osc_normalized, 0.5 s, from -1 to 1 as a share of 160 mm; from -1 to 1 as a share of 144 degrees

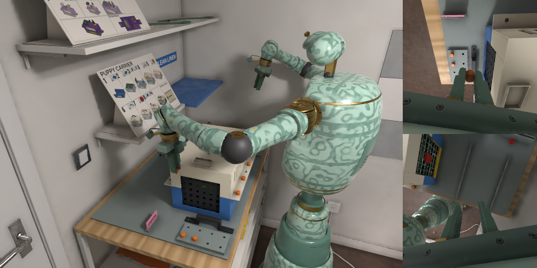R 443 -182 1278, 16 19 -97, 77 -64 0, 31. L 357 544 1153, -10 -3 -99, 11 -99 2, 16. Base. Camera -286 1128 1728, 59 -67 -45, -76 -65 -1

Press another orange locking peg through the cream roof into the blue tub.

[0.000, 0.000, 0.000, 0.000, 0.000, 0.000, 0.44, 0.592, -0.472, 0.280, 0.012, -0.007, 0.042, 0.99, 0.000, 0.000, 0.000]
